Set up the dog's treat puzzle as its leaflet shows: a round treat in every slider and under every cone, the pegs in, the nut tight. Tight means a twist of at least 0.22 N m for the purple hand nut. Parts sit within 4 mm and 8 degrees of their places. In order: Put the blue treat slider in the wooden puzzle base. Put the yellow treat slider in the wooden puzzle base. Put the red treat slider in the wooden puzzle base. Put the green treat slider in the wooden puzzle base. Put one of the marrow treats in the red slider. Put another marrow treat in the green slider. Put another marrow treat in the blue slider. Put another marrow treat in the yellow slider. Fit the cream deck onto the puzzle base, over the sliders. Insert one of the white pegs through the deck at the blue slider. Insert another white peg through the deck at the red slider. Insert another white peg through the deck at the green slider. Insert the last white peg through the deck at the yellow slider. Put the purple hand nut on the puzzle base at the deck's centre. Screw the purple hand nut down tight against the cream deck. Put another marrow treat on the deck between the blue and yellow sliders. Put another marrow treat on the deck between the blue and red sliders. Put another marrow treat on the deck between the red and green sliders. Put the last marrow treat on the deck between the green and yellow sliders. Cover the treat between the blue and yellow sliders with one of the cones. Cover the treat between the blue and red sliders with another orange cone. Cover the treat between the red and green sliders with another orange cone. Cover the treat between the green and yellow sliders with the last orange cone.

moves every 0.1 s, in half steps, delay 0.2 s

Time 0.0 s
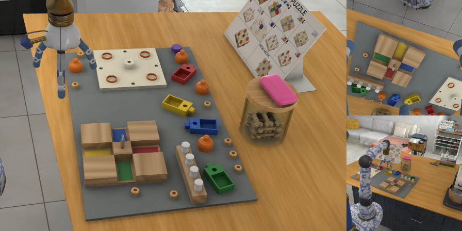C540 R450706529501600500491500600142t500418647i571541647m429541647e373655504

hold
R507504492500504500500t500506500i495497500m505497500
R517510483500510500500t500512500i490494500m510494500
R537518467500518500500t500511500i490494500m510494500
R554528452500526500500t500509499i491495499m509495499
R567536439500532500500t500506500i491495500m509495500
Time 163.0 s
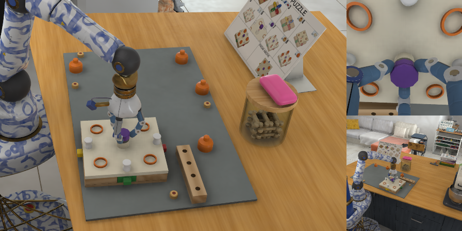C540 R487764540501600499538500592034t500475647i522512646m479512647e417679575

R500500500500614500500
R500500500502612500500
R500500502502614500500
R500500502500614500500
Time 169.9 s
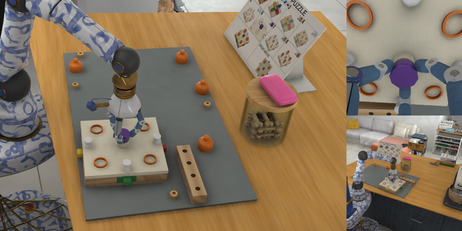C540 R487764540501600499535500594034t500475646i522512646m480513646e417679575

R500498500502614500500
R500500500502612500500m511490494
R500500500500614500500
R500498500500614500500e496500496
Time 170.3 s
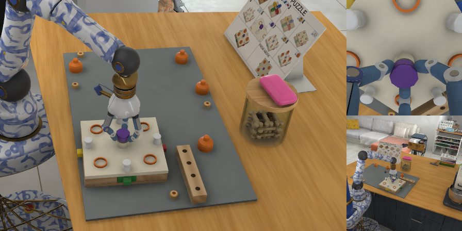C540 R487764540501600499593499536033t500476647i521513646m480513646e417679576

R500500500500614500500
R500500500500614500500
R500500502500612500500
R500500502500614498500i489491494
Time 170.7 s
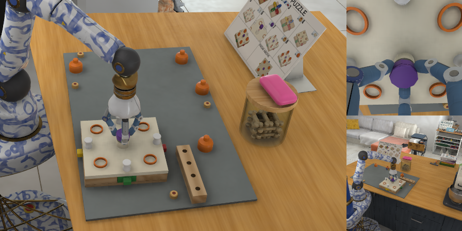C540 R487764539501600499589499454033t500476647i521512646m480513646e417679576

R500500502500612500500
R500500502500614500500
R500500500500614500500
R500500502500614500500
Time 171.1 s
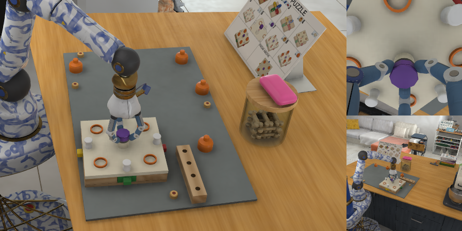C540 R487764540501600499526499403033t500476647i521513646m479513646e418679576

R502500502500614500500m510489494
R502500500498612500500
R502500500498612500500
R502500500500614500500
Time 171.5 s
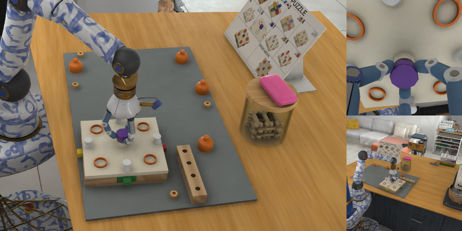C540 R487765540500600500445500417033t500476647i521513646m480513646e418679577

R502500500500614500500i490490494
R502500500500606500500
R502500500500566500500
R502500500500524500500
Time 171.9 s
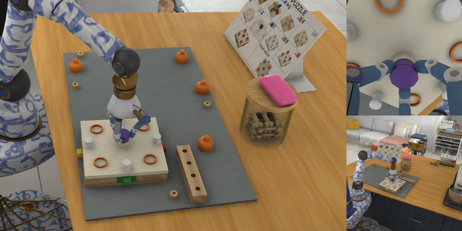C540 R487765540500600499401500485033t500476647i521513646m479513646e419679578

R502500500500504500500
hold
Rt500509496i492493496m508492496
R500498500t500503499i497497499m502497499
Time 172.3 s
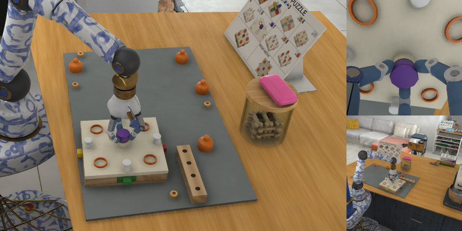C540 R487765540501600500401501515033t500476647i521512646m480513646e419679578

R500496498t500499500i501500500m499500500
Rt500499500i501501500m499500500
Rt500498500i502501500m498501500
Rt500498500
R500500500500492500500t500495500i504502500m496502500
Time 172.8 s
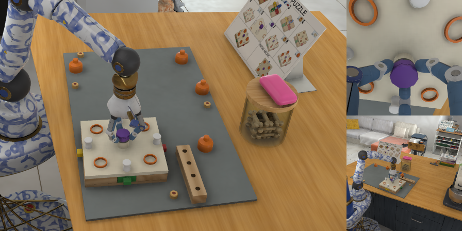C540 R487764540501600500401501515037t500474647i523514646m478514647e419679578

R500500500500452500500i503501500
R500500500500410500500i502501500m497501500
R500500500500388500500
R500500500500384500500
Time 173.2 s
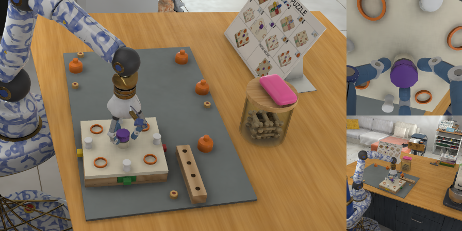C540 R487764539500600499400500492045t500469647i526515646m474516647e419679578

R500500500500384500500
R500498500500384500500i501500500
R500498500500386500500
R500500500500386500500
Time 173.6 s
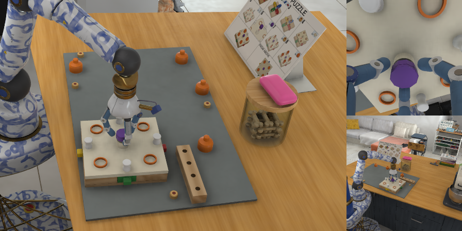C540 R487764540500600499441499419046t500469647i526515646m473516647e418679577

R500500500500384500500
R500500500500384500500
R500500500500384500500
R500500500500384500500
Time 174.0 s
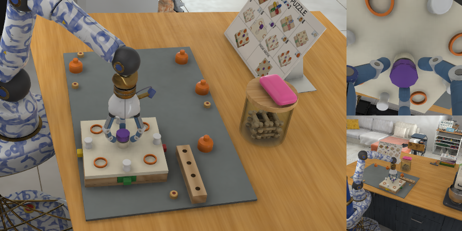C540 R487764540501600499523499403046t500469647i527515646m473516647e418679577

R500500500500384500500
R500500500500386500500
R500500500500384500500
R500498500500384500500
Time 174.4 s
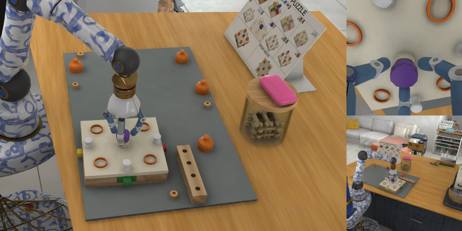C540 R487764540501600499589498454046t500469647i527515646m473516647e417679577

R500498500500384502500
R500500500500386502500
R500500500500386500500
R500500500500384500500
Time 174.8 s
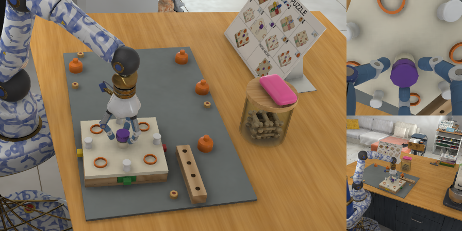C540 R487764540501600499593500537046t500469647i527515646m473516647e417679576

R500500500500384500500
R500500500500386500500e495500490
R500500500500386500500
R500500500500394500500
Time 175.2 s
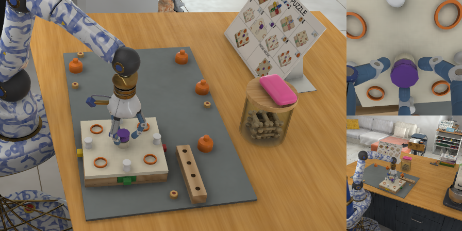C540 R487764540501600500533500595046t500469647i527515646m473516647e417679575

R502500502500432500500
R500498500500474500500
hold
hold
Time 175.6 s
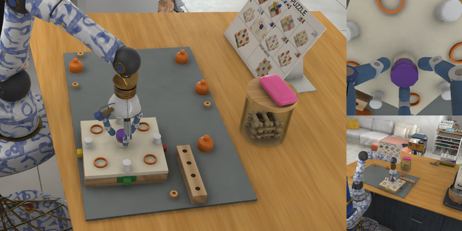C540 R487764540500600500472501596046t500469647i527515646m473516647e417679574

R500502500t500503500i498499500m502498500
Rt500506500i496498500m504497500
hold
Rt500506500i496498500m504498500
Rt500501500i496498500m504498500
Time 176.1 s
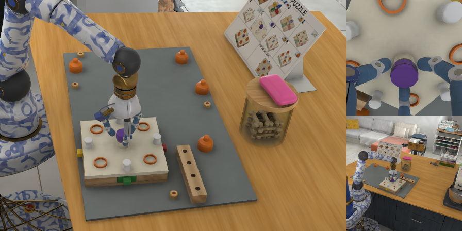C540 R487764540500600500471500596042t500472647i526514646m475514647e417679574

R500500500500508500500i496498500m504498500
R500500500500548500500t500504498i498499499m503498499
R500500500500588500500t500509497i493496497m507496497
R500500500500608500500t500513495i487494494m512492494
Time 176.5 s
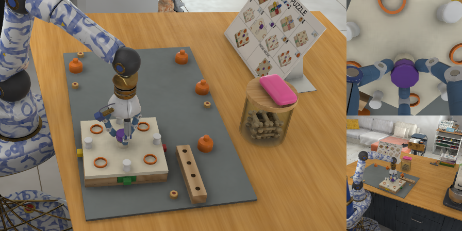C540 R487764540500600500474501596036t500474647i523513647m478513647e417679574

R500500500500614500500t500513495i486493494m513491493
R500500502500612500500
R500500502500612500500m512491494
R500500502500614500500
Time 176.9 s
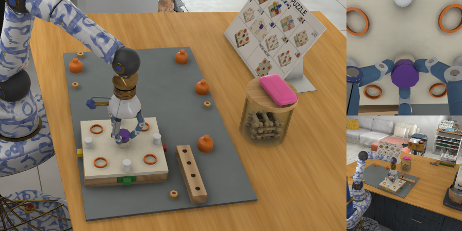C540 R487765539501600500545500589033t500475647i522512646m480513646e417679575

R500500502500614500500
R502500500500612500500
R502500500500614500500
R502500500500614500500
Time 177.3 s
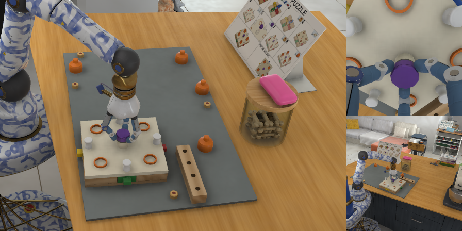C540 R487765539501600499597499526033t500475647i522512646m479512646e417679575

R502500500500614500500
R502500500500614498500
R502500500500614498500
R502500500500614500500
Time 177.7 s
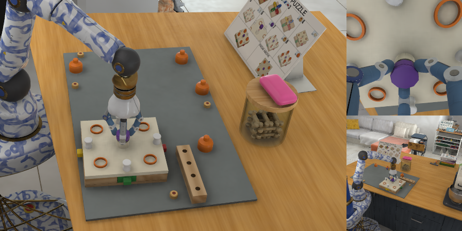C540 R487765540500600499584499446033t500475647i522512646m479512646e418679576

R502500500500612500500
R500500498500614500500
R500500498500614500500
R500500498500614500500
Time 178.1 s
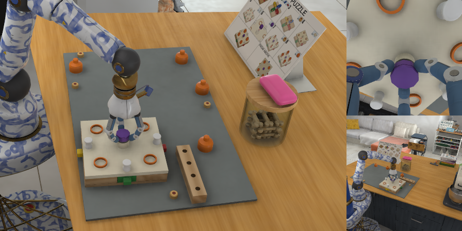C540 R487765540501600499515499401033t500475647i521512646m479512646e418679577

R500500498498614500500
R500500500500614500500
R500500498500612500500
R500500498500612500500
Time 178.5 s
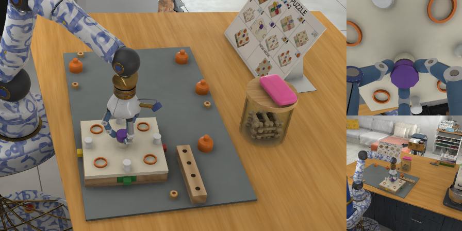C540 R487765540501600499436500423033t500475647i521512646m479512646e418679577

R500500500500606500500
R500500500500566500500
R500500500500524500500
hold
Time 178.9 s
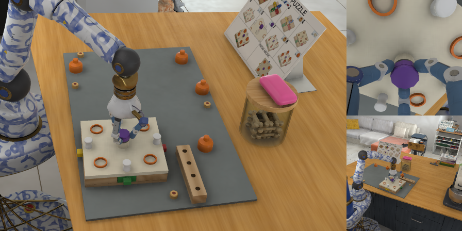C540 R487765540501600499400501494033t500475647i521512646m479512646e419679578

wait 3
R498502500
hold
hold
R498500500t500506498i493497497m506496497
R498498500t500501500i499500500m501500500
Rt500499500i501500500m499501500
Rt500499500i501501500m499501500
Rt500498500i502501500m498501500
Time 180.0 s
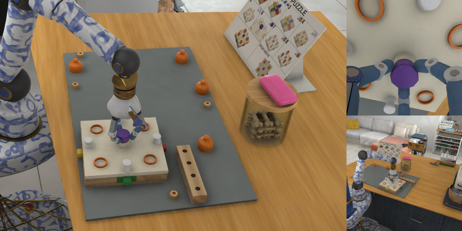C540 R487765540501600499400501504035t500474647i522512646m478512646e419679578

R500500500500492502500i502502500m498501500
R500500500500454500500t500496499i503502500m497502500
R500500500500412500500t500497499
R500498500500392500500
R500498500500388500500i501501500m499501500
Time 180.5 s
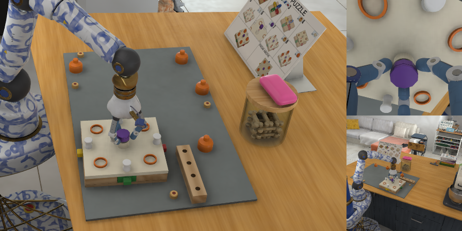C540 R487765540500600499401500490041t500471647i525514646m476514647e419679578

R500500500500388500500m499501500
R500500500500390500500
R500500500500390500500
R500500500500388500500
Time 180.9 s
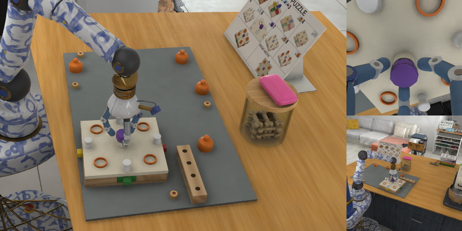C540 R487764540500600499439499421045t500469646i526515646m474515647e418679578

R500500500500388500500
R500500500500388500500e495500490
R500500500500388500500
R500498498500388500500
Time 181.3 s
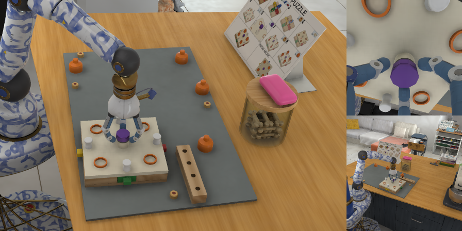C540 R487765540501600499517499401046t500469646i526515646m473515647e418679577

R502498500500388500500
R500500500500390500500
R500500500500388500500
R500500500500388500500
